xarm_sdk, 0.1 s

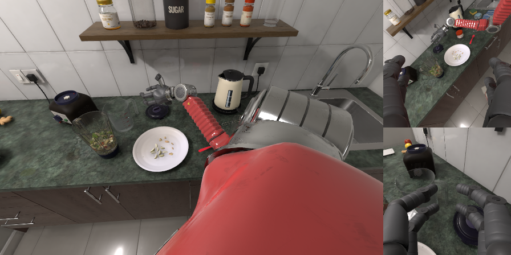R 577 -510 190, 93 5 -36, 4 -100 -4, 28, tips 19 -22 147, 18 22 146, -18 22 146, -18 -22 147. L 392 84 520, 5 -88 -48, -90 16 -40, 126, tips 18 74 147, 18 -74 147, -18 -74 147, -18 74 147. Camera 54 -68 656, 35 -58 -73, -86 -52 0
right.set_servo_cartesian([576.7, -510.0, 190.2, -173.9, -68.6, -3.4])
right.set_gripper_position(188)
right.move_thumb(18.7, -21.7, 146.8)
right.move_index(18.4, 22.1, 146.5)
right.move_middle(-18.4, 21.8, 146.3)
right.move_ring(-18.4, -21.9, 146.7)
left.set_servo_cartesian([392.4, 84.2, 520.3, -140.0, -51.3, -133.5])
left.set_gripper_position(850)
left.move_thumb(18.4, 74.0, 146.6)
left.move_index(18.4, -74.1, 146.5)
left.move_middle(-18.4, -74.1, 146.5)
left.move_ring(-18.4, 74.1, 146.5)

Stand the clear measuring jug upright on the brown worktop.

right.set_servo_cartesian([578.7, -510.3, 189.8, -173.9, -68.6, -3.4])
right.set_gripper_position(190)
right.move_thumb(18.7, -21.6, 146.0)
right.move_index(18.4, 22.0, 146.5)
right.move_middle(-18.4, 22.2, 146.4)
right.move_ring(-18.4, -21.5, 146.3)
left.set_servo_cartesian([392.3, 84.2, 520.4, -140.0, -51.3, -133.6])
